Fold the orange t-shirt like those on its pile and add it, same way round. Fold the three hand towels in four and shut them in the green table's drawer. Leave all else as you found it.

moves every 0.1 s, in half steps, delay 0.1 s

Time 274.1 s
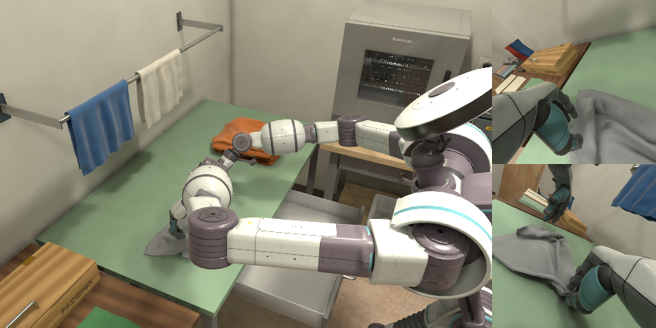C534 R466773589482598489417479448001t522539654i530561654m508560654e606705609 L452758524508600506587490548036t521470653i530414655m506414655e482669423

L590508538492500508500e511506557
L589508540495500507500e514506560
L589510540495498507500e515510561
L586514539495498507500e518514564
L575530532496500505500e518522560
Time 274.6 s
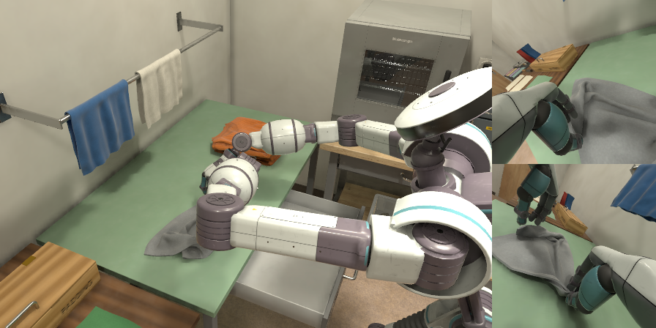C534 R466772589482598489417479448001t522539654i530561654m508560654e606705609 L476760535500600501587499549036t521470653i530414655m506414655e485670438

L557540524497500503500
L537550516
L521548511
L511544505
L506536502
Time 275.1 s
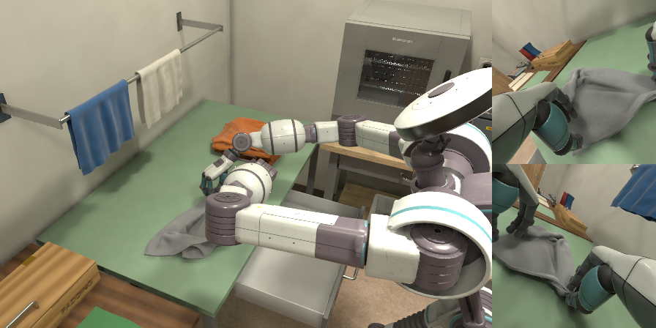C534 R466772589482598489417479448001t522539654i530561654m508560654e606705610 L487772540499600499587502549036t521470653i530414655m506414655e489678449

L502526501
L503518499e503504503
L500508500
hold
hold
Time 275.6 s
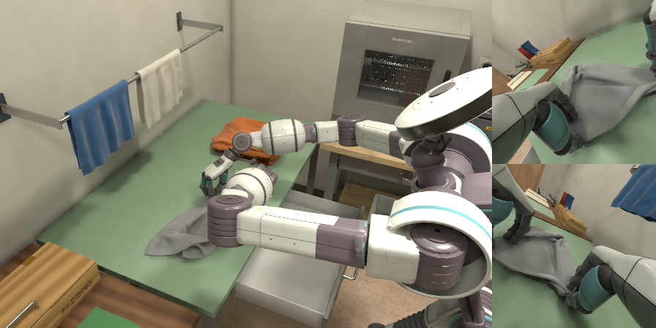C534 R467772589482598489417479448001t522539654i530561654m508560654e606705609 L488776540498600499587502549036t521470653i530414655m506414654e490681450

hold
Li500502500m500502500
L500506500t500496500i500505500m500505500
hold
Li500505500m500505500
Lt500496500i500505500m500505500
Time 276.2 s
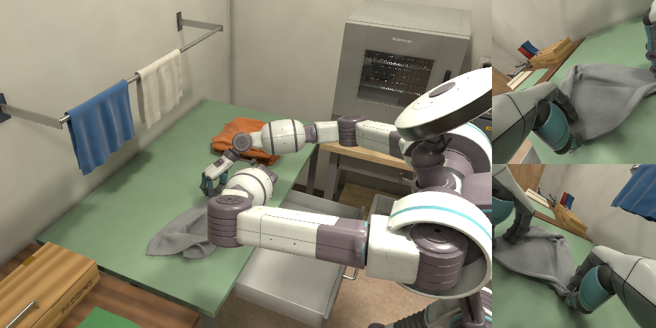C534 R467772589482598489417479448001t522539654i530561654m508560654e606705609 L488776540499600499587502549030t521468653i530417655m506417654e490681450

Li500505500m500505500
Lt500496500i500505500m500505500
Lt500496500i500505500m500505500
Lt500496500i500505500m500505500
Lt500496500i500506500m500505500
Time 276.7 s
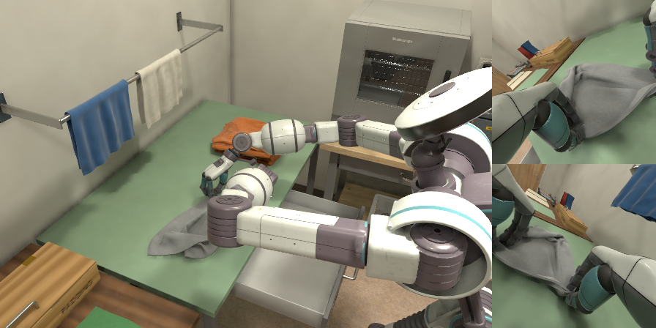C534 R467772589482598489417479448001t522539654i530561654m508560654e606705609 L488776540499600499587502549017t521463653i530425655m506425654e490681450

Lt500496500i500506500m500505500
Lt500496500i500506500m500505500
Lt500496500i500506499m500505500
Lt500496500i500506499m500505500
L500508500t500495500i500506499m500505500
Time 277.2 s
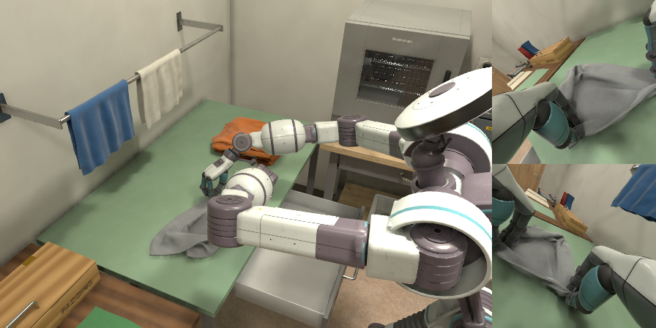C534 R467772589482598489417479448001t522539654i530561654m508560654e606705609 L488776540498600499587502549004t521458653i530433655m506433654e490681450

Lt500494500i500505500m500505500
Lt500499500i500505499m500505500
Lt501486496i500509497m501504498
Lt503474491i499517493m501508496
Lt504465486i498522490m501510494
hold
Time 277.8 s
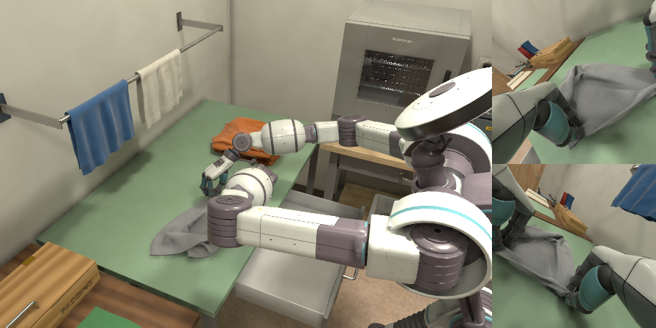C534 R467772589482598489417479448001t522539654i530561654m508560654e606705609 L488776540499600499587502549000t521457654i530436655m506438654e490681450

Li498521490
hold
hold
hold
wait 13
R498490499 L499496497499502502500
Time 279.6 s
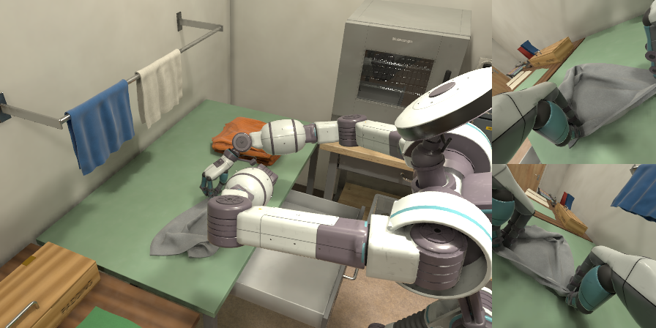C534 R467772589482598489417479448001t522539654i530561654m508560654e606705609 L488776540499600499587502549000t519454653i530437655m506438654e490681450

R496478500501502498500e497480507 L498484495
R494464499502504496500e496470509 L496466494498502504500
R494452499502506496500e496468509 L496450494496504505500
R492438499502506496500e496464509 L496436494496506505500
R490430498502508496500e493458510 L494426493498506506500
